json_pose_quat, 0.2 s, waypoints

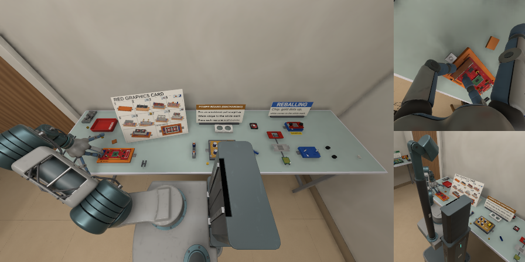R 529 -286 44, -26 -15 -95, -96 -1 27, 26, tips 0 -22 157, 123 0 139, 0 23 157, -124 0 138. Base. Head -90 52. Camera -60 88 746, 0 -62 -79, -100 0 0
{"arm": {"position": [0.529, -0.286, 0.044], "rotation": [0.148, 0.708, -0.689, -0.041], "gripper": 0.026, "thumb": [0.000, -0.022, 0.157], "index": [0.123, 0.000, 0.139], "middle": [0.000, 0.023, 0.157], "ring": [-0.124, 0.000, 0.138]}, "base": [0.000, 0.000, 0.000], "head": [-1.571, 0.907]}

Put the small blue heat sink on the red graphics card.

{"arm": {"position": [0.529, -0.286, 0.058], "thumb": [0.000, -0.023, 0.157], "index": [0.124, 0.000, 0.139]}}
